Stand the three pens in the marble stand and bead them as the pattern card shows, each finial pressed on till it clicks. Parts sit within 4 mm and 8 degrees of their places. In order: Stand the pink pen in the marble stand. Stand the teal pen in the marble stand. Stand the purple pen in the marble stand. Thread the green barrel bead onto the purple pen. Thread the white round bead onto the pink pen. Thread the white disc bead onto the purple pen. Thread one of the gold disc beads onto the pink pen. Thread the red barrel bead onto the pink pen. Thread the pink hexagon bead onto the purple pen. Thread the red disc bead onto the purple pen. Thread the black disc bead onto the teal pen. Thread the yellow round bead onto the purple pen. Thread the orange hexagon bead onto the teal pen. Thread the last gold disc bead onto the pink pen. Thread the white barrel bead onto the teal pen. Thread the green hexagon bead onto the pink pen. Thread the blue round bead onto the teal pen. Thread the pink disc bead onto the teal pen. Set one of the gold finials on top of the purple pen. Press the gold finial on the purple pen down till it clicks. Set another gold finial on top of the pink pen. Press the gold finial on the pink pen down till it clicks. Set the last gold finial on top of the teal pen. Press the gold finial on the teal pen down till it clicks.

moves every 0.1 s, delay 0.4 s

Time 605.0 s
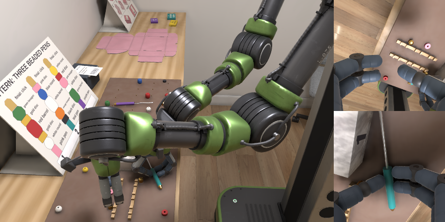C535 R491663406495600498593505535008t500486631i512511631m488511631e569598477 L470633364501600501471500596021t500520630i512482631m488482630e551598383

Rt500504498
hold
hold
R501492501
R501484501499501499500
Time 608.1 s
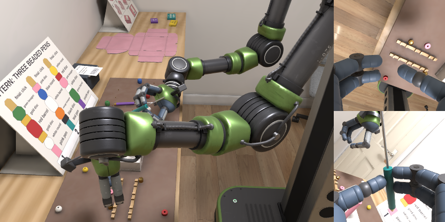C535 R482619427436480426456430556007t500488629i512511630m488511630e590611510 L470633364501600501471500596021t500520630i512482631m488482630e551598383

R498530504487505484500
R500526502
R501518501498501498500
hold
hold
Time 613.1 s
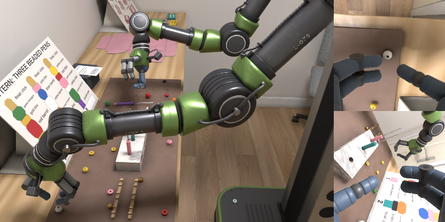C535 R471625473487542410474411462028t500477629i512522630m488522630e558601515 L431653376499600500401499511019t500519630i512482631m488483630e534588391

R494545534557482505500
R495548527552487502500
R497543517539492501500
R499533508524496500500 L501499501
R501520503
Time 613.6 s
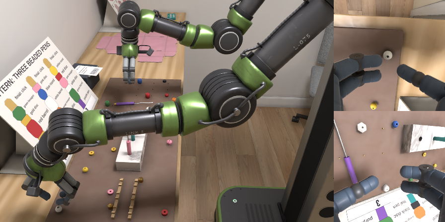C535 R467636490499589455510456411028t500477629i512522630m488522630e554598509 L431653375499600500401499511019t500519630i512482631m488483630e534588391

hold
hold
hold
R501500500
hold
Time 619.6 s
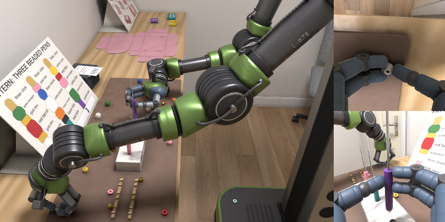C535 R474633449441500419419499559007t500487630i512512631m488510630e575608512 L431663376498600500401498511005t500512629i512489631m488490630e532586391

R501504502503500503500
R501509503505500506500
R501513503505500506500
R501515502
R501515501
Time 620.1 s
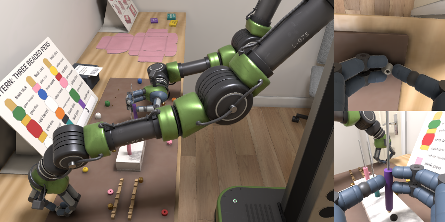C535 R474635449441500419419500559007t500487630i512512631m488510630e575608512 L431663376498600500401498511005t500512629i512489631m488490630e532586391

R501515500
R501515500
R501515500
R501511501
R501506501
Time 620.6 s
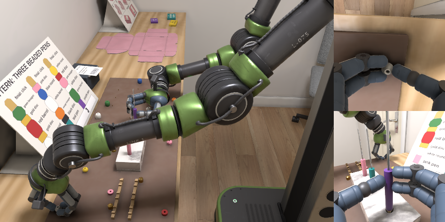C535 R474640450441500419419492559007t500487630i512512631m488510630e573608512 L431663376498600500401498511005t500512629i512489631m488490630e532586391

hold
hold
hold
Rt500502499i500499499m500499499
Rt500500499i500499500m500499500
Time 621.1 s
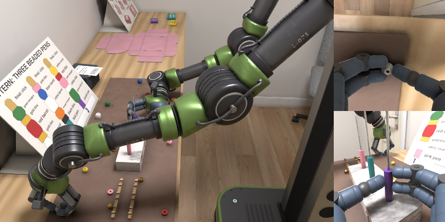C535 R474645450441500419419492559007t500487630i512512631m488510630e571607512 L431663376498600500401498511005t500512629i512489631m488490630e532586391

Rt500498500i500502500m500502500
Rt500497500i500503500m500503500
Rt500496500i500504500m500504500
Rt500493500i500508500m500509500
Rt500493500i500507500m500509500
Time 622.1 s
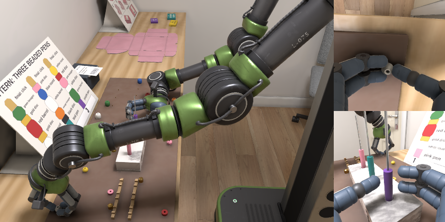C535 R474645450441501419419492559026t500477630i512521631m488520630e571607512 L431663376498600500401498511005t500512629i512489631m488490630e532586391

R502495501
R503486503 Lt500497499m500503498
R505474505
R506462508500500499500
R505456513503501495500
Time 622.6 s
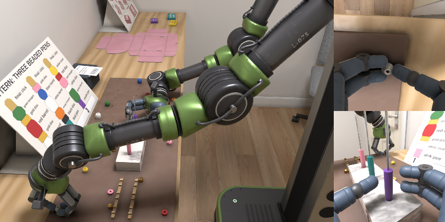C535 R474645450441501419419492559028t500477630i512522631m488522630e571607512 L431663376498600500401498511005t500512629i512489631m488490630e532586391

R499456520506502488500
R489462532512504477500
R477472546518507465500
R465482556523512455500
R458493560526518449500
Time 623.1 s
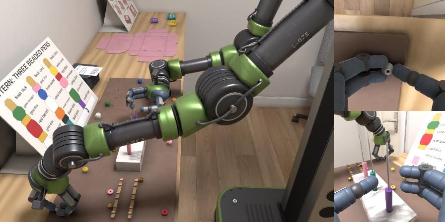C535 R476633453441504419419494559028t500477630i512522631m488522630e578609513 L431663376498600500401498511005t500512629i512489631m488490630e532586391

R455503558526524448500
R455511555526529448500
R456519550525535450500
R458527545524540453500 L502499500
R464537537522543458500
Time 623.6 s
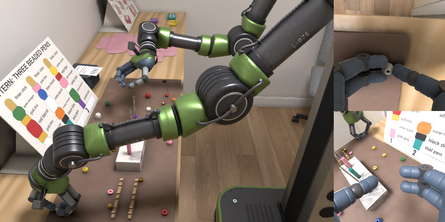C535 R464626472447556436432516571028t500477630i512522631m488522630e570607516 L431663376498600500401498511005t500512629i512489631m488490630e532586391

R472548529520545463500
R483549520516539471500
R493543511511528481500
R499530505506516491500
R502517501
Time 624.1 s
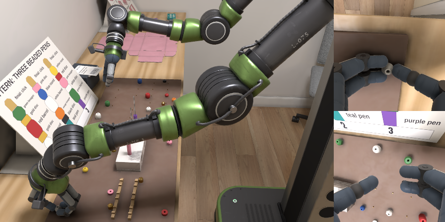C535 R445640493485598486497513599028t500477630i512522631m488522630e540589516 L431663376498600500401498511005t500512629i512489631m488490630e532586391

hold
R502502500
hold
hold
hold
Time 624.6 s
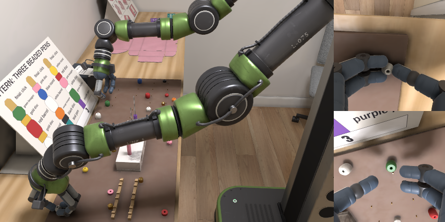C535 R443652496500600498523502597028t500477630i512522631m488522630e534582515 L431663376498600500401498511005t500512629i512489631m488490630e532586391

hold
R501506500t500502499i500499499m500499500
R501513500t500504498i500497498m500498499
R501521500500501500500t500501499i500499499m500499500
R501524500t500502499i500498500m500498500
R502522501t500499501i500501501m500501501
R502517501t500501500i500499500m500499500
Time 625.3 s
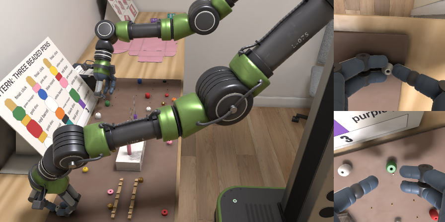C535 R443653496500600498523502597027t500477629i512521630m488521630e533582515 L431663376498600500401498511005t500512629i512489631m488490630e532586391

Rt500500501i500500501
hold
R502500500
hold
hold
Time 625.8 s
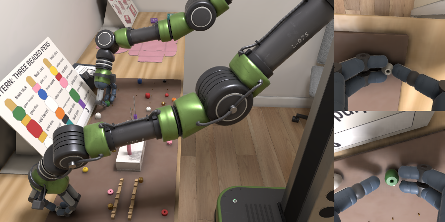C535 R443662496500600498524502597024t500479629i512520630m488520630e530578515 L431663376498600500401498511005t500512629i512489631m488490630e532586391

hold
hold
hold
hold
R503499500
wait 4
Rt500505500i500495499m500496500
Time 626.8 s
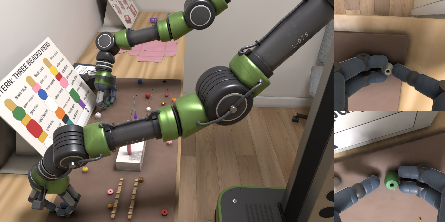C535 R443663496500600499524502597024t500479629i512520631m488520630e530578514 L431663376498600500401498511005t500512629i512489631m488490630e532586391

hold
Rt500505500i500495500m500496501
Rt500505500i500495500m500496500
Rt500505500i500495500m500495500
Rt500502500i500495500m500495500
Rt500501499i500499499m500499499
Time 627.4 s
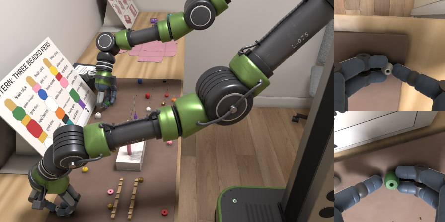C535 R443663496500600499524502597016t500483629i512516630m488517630e530578514 L431663376498600500401498511005t500512629i512489631m488490630e532586391

Rt500503498i500499499m500499499
Rm500500499
Rt500503498
hold
hold
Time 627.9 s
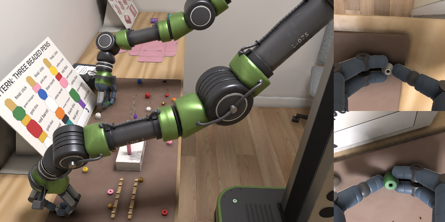C535 R443663496500600499524502597010t500486630i512513631m488513631e530578514 L431663376498600500401498511005t500512629i512489631m488490630e532586391

R502491500 Lt500496498m500502500
R502482500
R503470497
R504460491
R509449479
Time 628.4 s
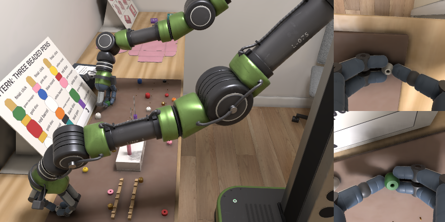C535 R443663496500600499524502597010t500487629i512513631m488514631e530578514 L431663376498600500401498511005t500512629i512489631m488490630e532586391

R514441468501501499500
R521436459503503498500
R526435455503505498500
R531437454504507498500
R534439454503508499500t500501500i500498499m500498499
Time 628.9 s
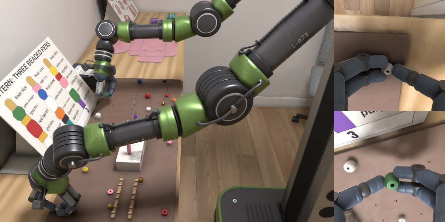C535 R445646491499600499524501597010t500487629i512513631m488514631e537585512 L431663376498600500401498511005t500512629i512489631m488490631e532586391

R538443452502510499500
R541448450501512500500
R545458448499513500500
R546469448498514501500
R541487453497512501500
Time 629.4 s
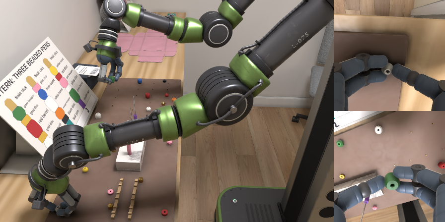C535 R456623474501600503532497595010t500487629i512513631m488514631e543590505 L431663376498600500401498511005t500511629i512489631m488490631e532586391

R533502462497510501500
R522514476
R513518487498503500500
R506514496
Li500502499m500503498
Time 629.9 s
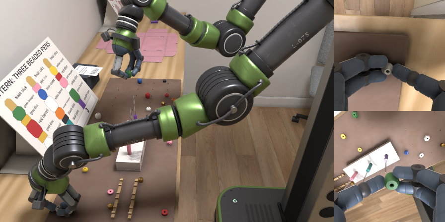C535 R474610452500600501550499587010t500486629i512513631m488514631e553596495 L431663376498600500401498511005t500512629i512489631m488490631e532586391

R501502500
R501500500500500500500
hold
R501499501
hold
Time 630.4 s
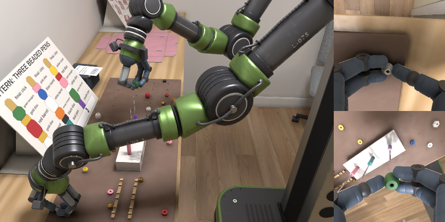C535 R477615449500600500552500586010t500486629i512513631m488514631e557598495 L431663376498600500401498511005t500511629i512489631m488490630e532586391

hold
R500499502
hold
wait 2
R498506503
R495513505
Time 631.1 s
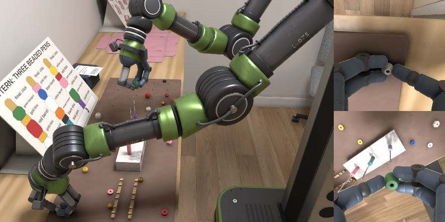C535 R477615449500600500552500585010t500486629i512513631m488514631e557598495 L431663376498600500401498511005t500511629i512489631m488490630e532586391

R494520505
R496521504
R498518503
R500514502
hold
hold
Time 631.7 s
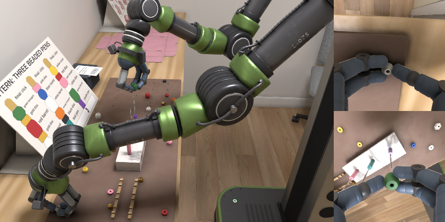C535 R475620450500600500552500586010t500486629i512513631m488514631e558599496 L431663376498600500401498511005t500511629i512489631m488490630e532586391

hold
hold
R501508501
R502517501
R502531501
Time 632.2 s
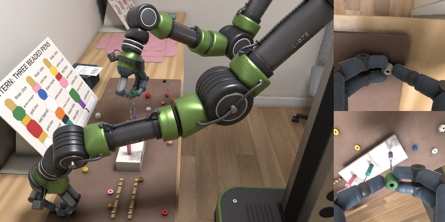C535 R475624450500600500552500585010t500486629i512513631m488514631e559599497 L431663376498600500401498511005t500511629i512489631m488490630e532586391

R502538501
R502538501
R502532501
R501520501
hold
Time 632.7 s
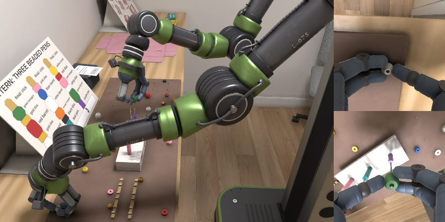C535 R475630450500600500552500586010t500486629i512513631m488514631e560600497 L431663376498600500401498511005t500511629i512489631m488490630e532586391

hold
hold
hold
Rm500499499 L501491501
R501498500t500501500i500499500m500499500 L502482502500501500500
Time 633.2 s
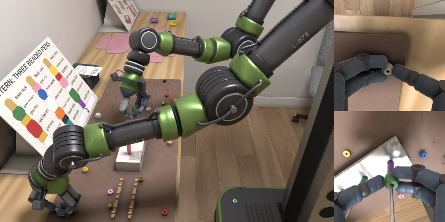C535 R475641450500600500552500585010t500486629i512513631m488514631e563602498 L431663376498600500401498511005t500511629i512489631m488490630e532586391

R501491500t500499500i500501500m500501500 L505468506500504500500
R501481501t500498500i500502500m500502500 L511456512501508499500
R501466501t500496500i500504500m500504500 L520445522503513498500
R501454502t500495500i500505500m500505500 L530440532503518498500
R503451503t500495500i500505500 L537439539504523498500
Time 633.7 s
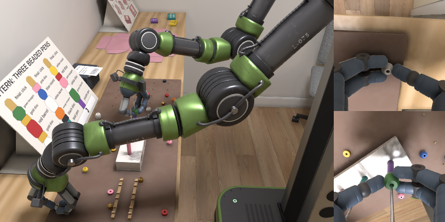C535 R475641450500600500552500585011t500486630i512513631m488514631e563602498 L431660376498600500401498511005t500511629i512489631m488490630e533587391

R506456507 L541439542503527498500
R515469517500499500500 L542440543503530498500
R523483528500497499500 L543440543502532498500
R532504540499494499500 L546443544501533499500
R536523547498492500500 L548446546500534500500
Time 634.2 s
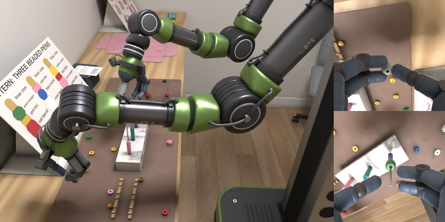C535 R475624451500600500552501586023t500480630i512519631m488519631e560600497 L442636388500600504407498536005t500511629i512489631m488490630e543595395

R536543548497490501500 L552456548499534501500
R534556544496490502500 L552467548498533502500
R529564537496491502500 L548485543497528502500
R524564529497493502500 L540501535498523501500
R516553518 L527514524498516500500
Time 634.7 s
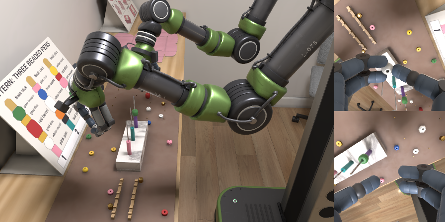C535 R486627466499600498545502589024t500479630i512520631m488520631e571606505 L460614406501600504432498574005t500511629i512489631m488490630e547599399

R509540509 L515518513499510500500
R503523503 L506514505
hold
L501502501501501500500
hold
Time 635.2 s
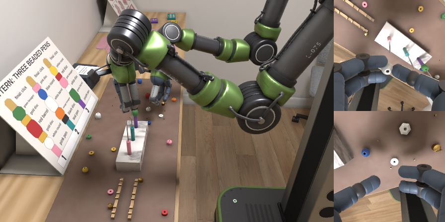C535 R495649477498600494536507593024t500479630i512520631m488520631e585611512 L474612419499600500457500590005t500511629i512489631m488490630e554603404

hold
hold
hold
hold
R501500499
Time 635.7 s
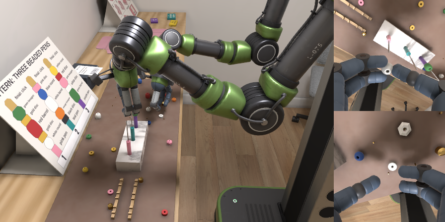C535 R495653477498600494536507593024t500479630i512520631m488520631e587611512 L475615419499600501460499591005t500511629i512489631m488490630e557604404

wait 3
R501505500i500499500 L498507500
R501512500t500503499i500498499m500498499 L496514500
R501521500499500500500t500502500m500498500 L495521499
R501525500t500502499m500498499 L496521499
R501523500t500500501i500500501m500500501 L498518500
R501518500i500499500m500499500 L500514500
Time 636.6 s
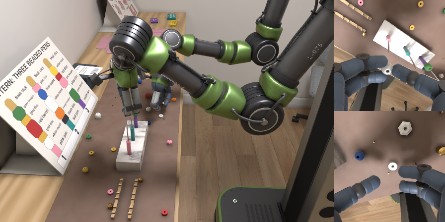C535 R495654477498600494536507593023t500479630i512520631m488520631e587611512 L474616419500600501460499591005t500511629i512489631m488490630e557604404

hold
R501505500i500499500
Rt500500499
L501500500
hold
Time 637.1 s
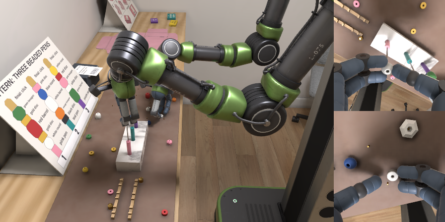C535 R495662477498600493536507593020t500481630i512518631m488518631e588611512 L473624419500600501460499592005t500511629i512489631m488490630e558605404

hold
Rt500505500i500495500m500495500 L501508499m500502499
L502517498t500497498
L502530498
Rt500505500i500495500m500495500 L502538498i500502500
Rt500505500i500495500m500495500 L502538499t500497499
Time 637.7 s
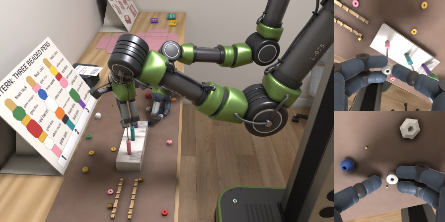C535 R495663477498600493536507593018t500482629i512517630m488517630e588611512 L473625419499600501460499591005t500511629i512489631m488490630e559605404

L501532500
Rt500500499i500499500m500500499 L501520500m500501499
R501500500t500501499i500499499m500499499
L501503500
Rt500502499
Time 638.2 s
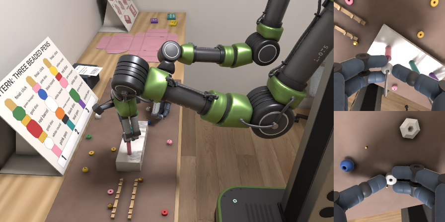C535 R495663477498600493536507593006t500488630i512512631m488511631e588611512 L473639418500600501460499591005t500512630i512489631m488490630e564607404

hold
hold
R501493500 Lt500498499i500502499m500502500
R501484500 L501498500t500499500i500501500m500501500
R498469498501501500500 L501491500t500501500i500499500m500499500
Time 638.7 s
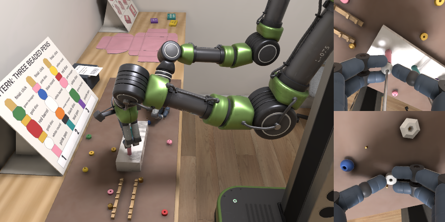C535 R495663477498600493536507593007t500488629i512512631m488511631e588611512 L473642418500600501460499591006t500511630i512489631m488489630e564607404

R495455495502502500500 L501482500t500502500i500498500m500498500
R489441489503504499500 L501467500t500504500i500496500m500496500
R485432483504506498500 L501456500t500505500i500495500m500495500
R482426479504508497500 L499453500t500505500i500495500
R482425475504510498500i500498499m500498499 L497457498i500497499m500497500
